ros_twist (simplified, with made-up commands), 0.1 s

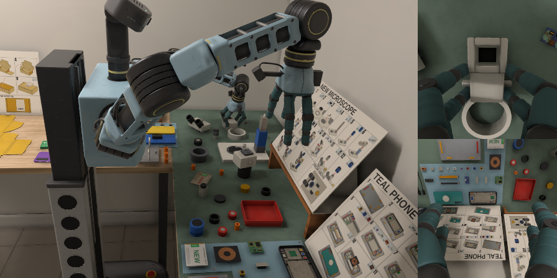R 443 -357 1227, 0 0 -100, 0 100 0, 112, tips 19 -66 131, 19 66 131, -19 66 131, -19 -66 131. L 520 493 846, -6 26 -97, 98 22 0, 42, tips 19 29 130, 19 -30 131, -19 -28 131, -19 27 130. Base. Camera 169 -1008 1530, 14 88 -46, 99 -12 7

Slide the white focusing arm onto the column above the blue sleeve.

right_twist: {linear: {x: 0.000, y: 0.000, z: 0.000}, angular: {x: 0.00, y: 0.00, z: 0.00}}
right_gripper: {position: 0.112}
right_thumb: {thumb_x: 0.000, thumb_y: 0.000, thumb_z: 0.000}
right_index: {index_x: 0.000, index_y: 0.000, index_z: 0.000}
right_middle: {middle_x: 0.000, middle_y: 0.000, middle_z: 0.000}
right_ring: {ring_x: 0.000, ring_y: 0.000, ring_z: 0.000}
left_twist: {linear: {x: -0.003, y: 0.000, z: 0.070}, angular: {x: 0.00, y: 0.00, z: 0.00}}
left_gripper: {position: 0.027}
left_thumb: {thumb_x: 0.000, thumb_y: 0.000, thumb_z: 0.000}
left_index: {index_x: 0.000, index_y: 0.000, index_z: 0.000}
left_middle: {middle_x: 0.000, middle_y: 0.000, middle_z: 0.000}
left_ring: {ring_x: 0.000, ring_y: 0.000, ring_z: 0.000}
cmd_vel: {linear: {x: 0.000, y: 0.000}, angular: {z: 0.00}}
